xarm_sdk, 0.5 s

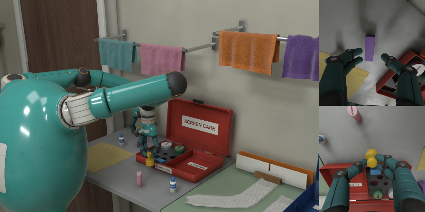R 384 -201 104, 0 0 -100, 0 100 0, 15, tips 0 -18 145, 12 16 147, -12 14 146. L 601 57 69, 0 0 -100, 44 -90 0, 42, tips 0 30 145, 12 -29 146, -12 -29 146. Base. Camera -788 -1342 846, 70 64 -31, 67 -74 -4
right.set_servo_cartesian([384.3, -201.4, 103.8, 179.8, 0.1, -179.8])
right.set_gripper_position(104)
right.move_thumb(0.0, -17.8, 145.4)
right.move_index(11.5, 15.9, 146.9)
right.move_middle(-11.5, 13.6, 146.1)
left.set_servo_cartesian([600.8, 56.7, 69.0, 180.0, 0.2, 26.1])
left.set_gripper_position(285)
left.move_thumb(0.0, 30.1, 145.0)
left.move_index(11.5, -29.3, 146.2)
left.move_middle(-11.5, -29.3, 146.2)
base.move(0.0, 0.0, 0.0)

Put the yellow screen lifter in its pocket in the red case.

right.set_servo_cartesian([482.2, -199.3, 110.6, 180.3, 0.3, -179.8])
right.set_gripper_position(5)
right.move_thumb(0.0, -12.0, 143.6)
right.move_index(11.5, 10.2, 145.0)
right.move_middle(-11.5, 9.9, 144.7)
left.set_servo_cartesian([601.5, 56.8, 68.9, 180.0, 0.2, 26.1])
left.set_gripper_position(284)
left.move_thumb(0.0, 30.2, 145.0)
left.move_index(11.5, -29.5, 146.1)
left.move_middle(-11.5, -29.4, 146.1)
